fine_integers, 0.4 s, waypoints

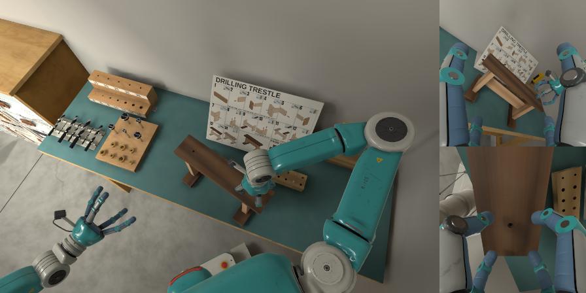R 304 -268 209, 0 -1 -100, -29 -96 0, 65, tips 0 -39 123, 39 0 123, 0 39 123, -39 0 123. L 419 132 309, 45 -89 -8, 5 -6 100, 126, tips 0 73 123, 73 0 123, 0 -73 123, -73 0 123. Base. Camera 116 -114 1025, 42 -13 -90, -42 -91 -7
30442,-26763,20912,31028,-4595,41,6478,0,-3895,12333,3902,0,12312,0,3923,12336,-3927,0,12325,41920,13215,30868,16137,3950,3463,12610,0,7278,12326,7259,0,12317,0,-7257,12335,-7256,0,12293,0,0,0

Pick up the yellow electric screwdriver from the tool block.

31996,-42168,23428,31325,1608,-87,6015,0,-3717,12337,3733,0,12317,0,3655,12339,-3712,0,12354,41873,13182,30865,16143,3949,3466,12610,0,7270,12329,7268,0,12311,0,-7302,12287,-7318,0,12301,12,0,0
